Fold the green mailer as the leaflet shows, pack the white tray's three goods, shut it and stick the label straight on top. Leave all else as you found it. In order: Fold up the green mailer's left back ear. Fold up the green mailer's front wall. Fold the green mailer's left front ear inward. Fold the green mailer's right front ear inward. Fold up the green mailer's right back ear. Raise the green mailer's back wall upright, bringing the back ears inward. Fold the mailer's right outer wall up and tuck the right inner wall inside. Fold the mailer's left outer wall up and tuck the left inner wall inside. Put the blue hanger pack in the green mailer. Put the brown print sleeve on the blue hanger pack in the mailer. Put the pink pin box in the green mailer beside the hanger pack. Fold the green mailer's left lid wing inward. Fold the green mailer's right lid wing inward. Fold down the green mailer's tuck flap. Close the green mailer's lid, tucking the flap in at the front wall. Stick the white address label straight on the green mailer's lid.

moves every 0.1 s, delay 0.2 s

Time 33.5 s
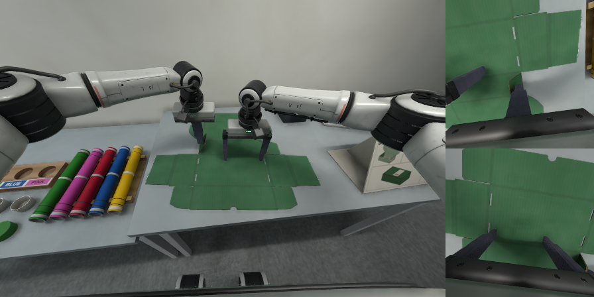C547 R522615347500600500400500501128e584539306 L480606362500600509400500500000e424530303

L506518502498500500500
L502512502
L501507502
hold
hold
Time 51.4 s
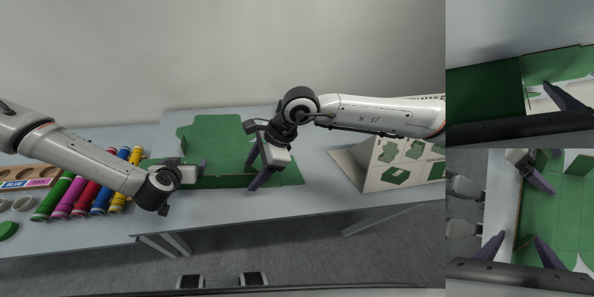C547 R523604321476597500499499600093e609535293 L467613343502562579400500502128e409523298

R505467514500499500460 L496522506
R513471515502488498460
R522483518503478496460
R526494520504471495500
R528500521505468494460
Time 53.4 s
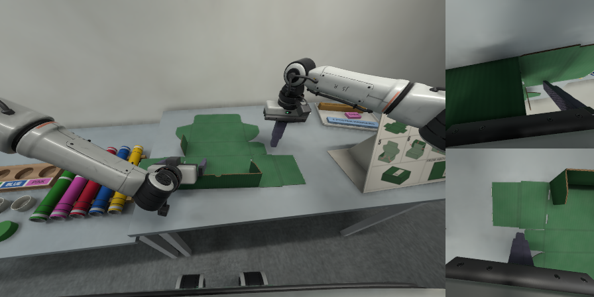C547 R552605356498600497400498508000e599535300 L467612343502562579400500502128e409523298

R502513513499489499500
R501507508500495499500
R500504505
hold
hold
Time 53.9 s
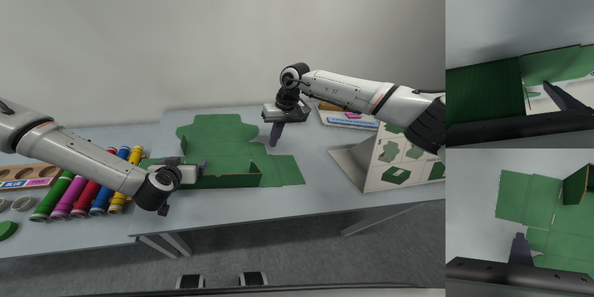C547 R552609361500600497400500492000e595537302 L467612343502562579400500502128e409523298

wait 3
R500504504
R500505505
hold
hold
R499504502499499500500
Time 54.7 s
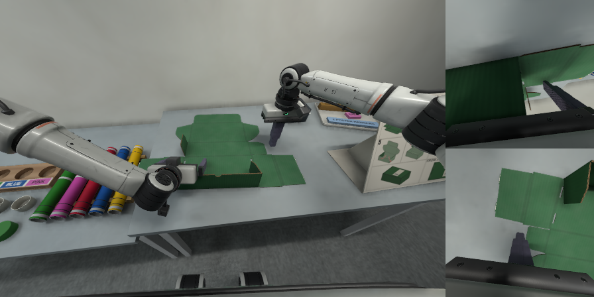C547 R553609361500600497400500492000e595537302 L467612343502562579400500502128e409523298

R497509503499498500500
R496515504499498500500
R496517505500498500500
R495515504500498500500
R492510503
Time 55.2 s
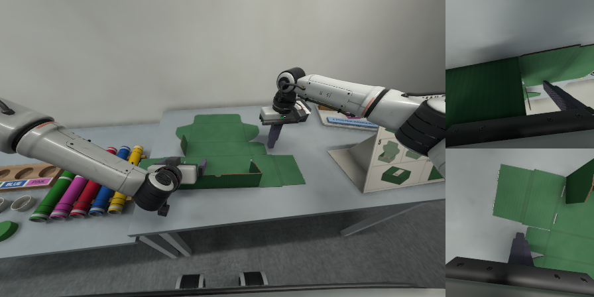C547 R551613362500600496401500490000e593539303 L467612343502562579400500502128e409523298

R490505503500499500500
R492501503504499500500
R493498503508499501500
R492494503512500502500
R491491503514500503500
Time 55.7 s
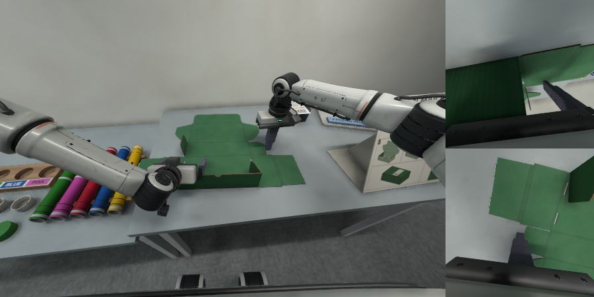C547 R549615362502600501401502488000e592540303 L467612343502562579400500502128e408523298

R489489502514501503500
R486487502513502504500e516491491
R482486501508504504500
R479486501502504504500
R475490501499502503500
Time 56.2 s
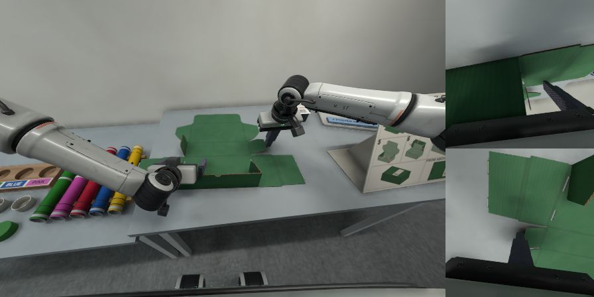C547 R548609362501597526400503493000e603537298 L467613344502562579400500502128e408523298

R473494501
R468500501496499502500
R470504501493500501500
R471508501490500500500
R474514501487500500500
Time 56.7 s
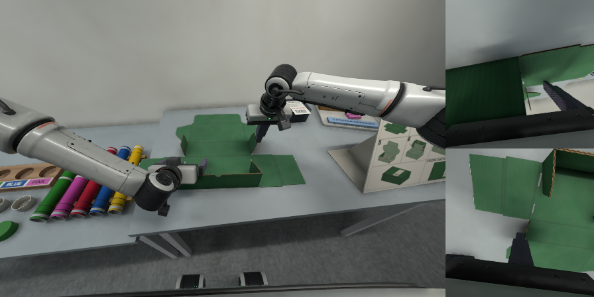C547 R535603362499597523400500496000e597534301 L467613343502562579400500502128e409523298

R478519502486500500500
R483522502487500499520
R489522502492500499500
R493520502
R497514503
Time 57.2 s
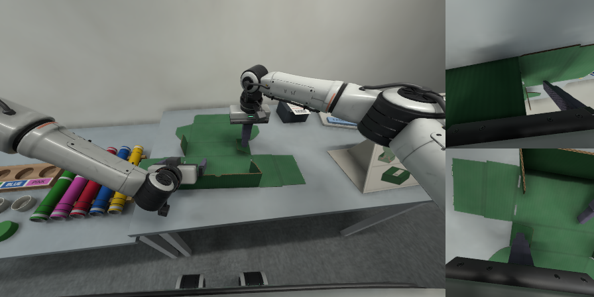C547 R524609361500600502400500496000e577537308 L467613343502562579400500502128e409523298

R499508503
R499507503
hold
hold
hold
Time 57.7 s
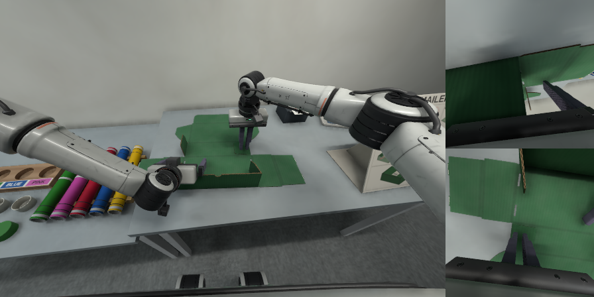C547 R524614361502600500400502497014e574540309 L467613344502562579400500502128e408523298

L496522506
hold
hold
R501491508500500502533
R509475514499500502500
R519466518497500501500
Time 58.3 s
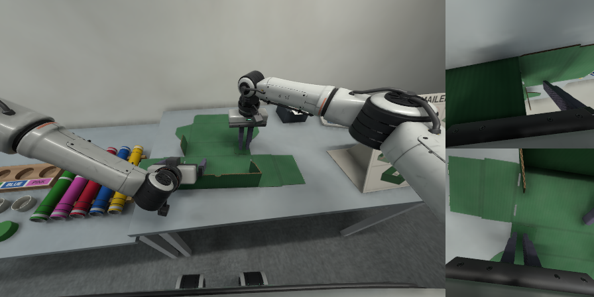C547 R524614361502600500400502497017e574540309 L467613344502562579400500502128e408523298

R519466518495500500500
R513475515495500500500
R506489510496500500500
R502506506
R499519504499500499492
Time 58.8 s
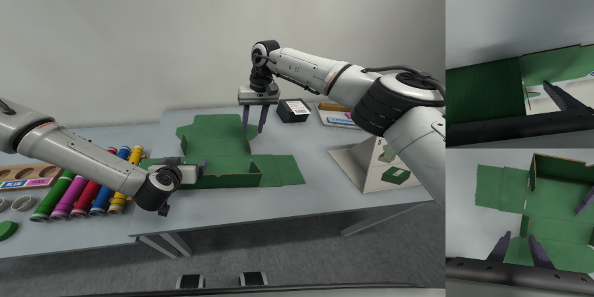C547 R531596368500600494400499497050e571532309 L467613343502562579400500502128e409523298

R498527503500500499500
R496528503
R496522502
R497515502500500500492
R499508503500500500492
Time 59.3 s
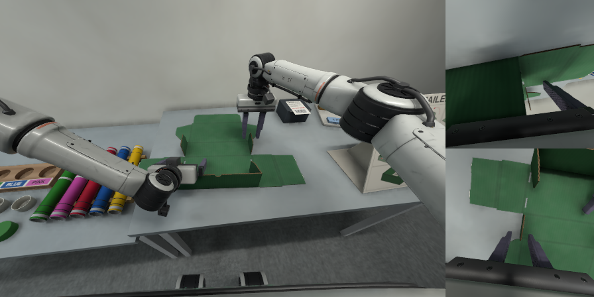C547 R530606369500600493400500497042e568536309 L467613343502562579400500502128e409523298

R500505503499500500492
R499503503499500500492
R499503502500500500492
R500503502500500500492
R500503503499500500492
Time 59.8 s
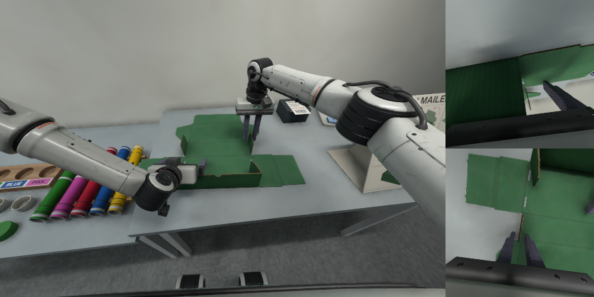C547 R530608369500600493400500497021e567538309 L467613343502562579400500502128e409523298

R499503503499500500492
R499503502500500500494
R500503502500500500496
R500503503499500500497
hold
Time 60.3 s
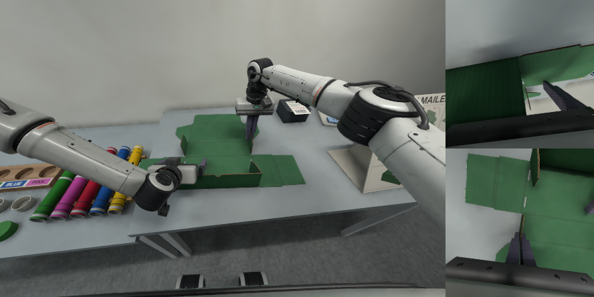C547 R530608369500600494400500497003e568538309 L467613343502562579400500502128e409523298

R500502503500500500500
R500500502506500500500
R500497501513500500500
R500495499518500501500
R500494497521500501500
